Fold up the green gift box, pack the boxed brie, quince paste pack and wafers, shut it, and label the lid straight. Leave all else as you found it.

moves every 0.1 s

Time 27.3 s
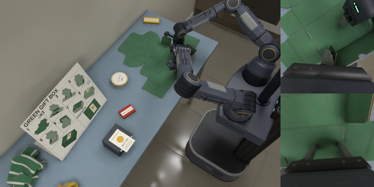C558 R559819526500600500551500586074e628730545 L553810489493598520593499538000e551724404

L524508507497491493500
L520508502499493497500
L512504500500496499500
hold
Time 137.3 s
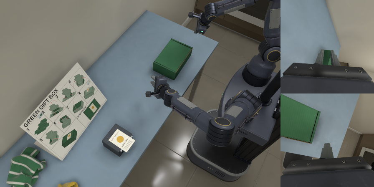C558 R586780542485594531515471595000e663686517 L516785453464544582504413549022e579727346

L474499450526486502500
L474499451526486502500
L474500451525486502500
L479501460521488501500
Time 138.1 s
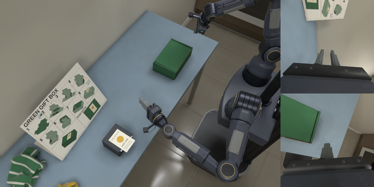C558 R586780542485594531515471595000e662686517 L500785423439500579500400500022e597780327

hold
hold
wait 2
L502498502
hold
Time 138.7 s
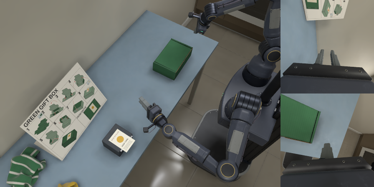C558 R586780542485594531515471595000e662686517 L500785423439500579500400500022e597780327

hold
hold
B500501500
B497509504
B492522511
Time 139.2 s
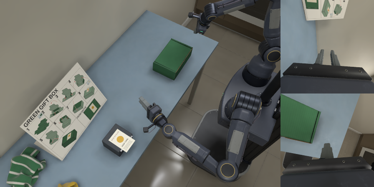C558 R585780541485594531515471595000e662686515 L500785423438500579500400500022e597780326

B486536518
B482547523
B480553525
B479555527
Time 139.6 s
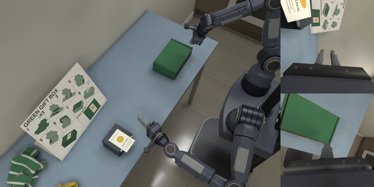C558 R576780516483594530509471595000e654686496 L498785392433500575500400500022e601780302

B480551525
B482546523
B487534517
B493520510
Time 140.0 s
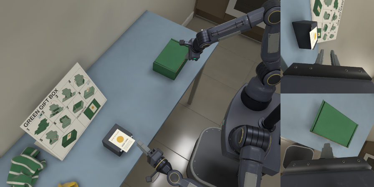C558 R568780491481594529503471596000e646686475 L498785363429500571500400500022e606780278

hold
hold
hold
hold
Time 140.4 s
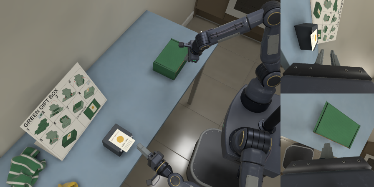C558 R567780488481594529502471596000e646686473 L498785359429500570500400500022e606780276

hold
hold
hold
L499511502
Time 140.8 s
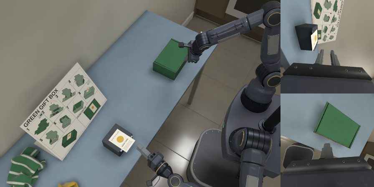C558 R566780487481594529502471596000e646686473 L498785358428500570500400500022e607780276

L497523503
L495530504
L494530504
L492525507
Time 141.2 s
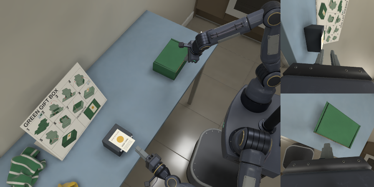C558 R566780487481594529502471596000e646686473 L496795359428500570500400500022e605790279

L490516508
L487508510
L486502510
L487498510
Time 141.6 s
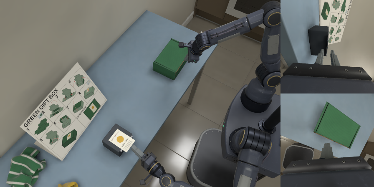C558 R566780487481594529502471596000e646686473 L490802363429500570500400500022e599794283

L488498509500499500500
L493498506
hold
hold
L501499500500500500478
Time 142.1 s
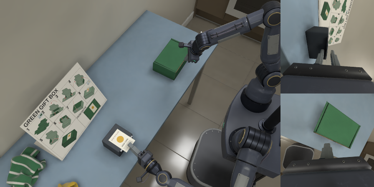C558 R566780487481594529502471596000e646686473 L486801366428500569500400500022e596794285

hold
hold
hold
hold
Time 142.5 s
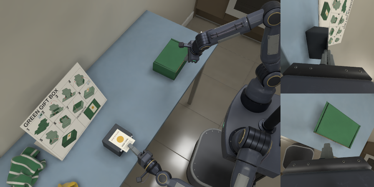C558 R566780487481594529502471596000e646686473 L486801366428500569500400500000e596794285

hold
hold
L502499500
L502499499
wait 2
R501499502499501500500 L502495499
R500499505499502500500 L502490499
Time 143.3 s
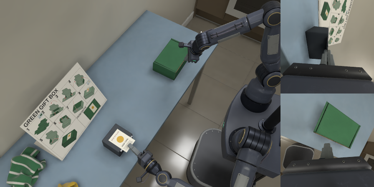C558 R566780487481594528502471596000e646686473 L486801366428500569500400500000e596794284

R499500507499502500500 L502484499
R499500509498503499500 L502479500
R498500510498504499500 L502473502
R497500511498504500500 L503468505
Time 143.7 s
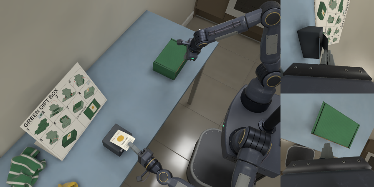C558 R565780491483595527506474596000e644687474 L487793366428500569500400500000e595787282

R497500513497504500500 L509472516499500500500
R497500514497505499500 L517479530
R497500515497505499500 L523489542499500499500
R497500514497505499500 L526496547
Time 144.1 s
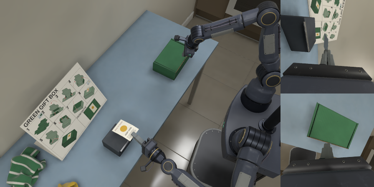C558 R563781496486596524512477597000e641688476 L492784376428501569499400501000e592782282

R497500514496505499500 L527499549499499499500
R496500514497505499500 L528499551
R496500515497505499500 L527500550499500499500
R497500514497505500500 L527500550499500499500
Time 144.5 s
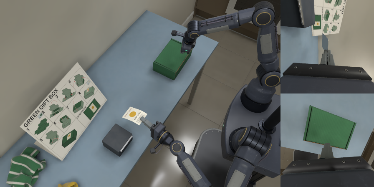C558 R561781502489597520519482596000e638691478 L503784397427503569498400502000e584788289

R497501514497505500500 L527500549499500499500
R496500514497505499500 L528500550499500499500
R497500514497505499500 L527500548498500499500e469514538
R497500513497505499500 L527499550498500499500
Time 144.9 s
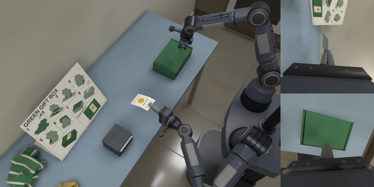C558 R559781508492598516526486596000e635693481 L514785418427506568496400504000e571793302

R497500514497505499500 L527500550
R496500514497505499500 L527500549499499499500
R497500514497505499500 L527500548499499498500e475512557
R497500513497505499500 L528500549e480511560
